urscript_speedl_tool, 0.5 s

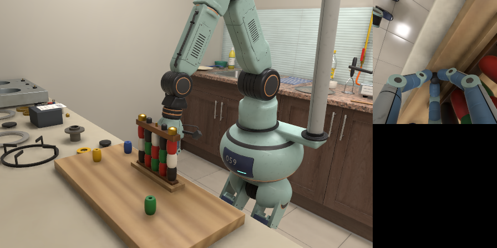R -55 406 827, -13 99 -11, -74 -17 -65, 12, tips 0 -14 146, 12 6 147, -13 7 147. Base. Camera 450, 1 31 95, 100 -4 0

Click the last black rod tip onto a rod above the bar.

speedl(in_tool([0.000, 0.007, -0.032, 0.00, 0.00, 0.00]), a=5)
rq_move(255)
set_thumb([0.000, 0.011, -0.006])
set_index([-0.013, -0.007, -0.009])
set_middle([0.013, -0.006, -0.008])
set_base([0.000, 0.000, 0.000])
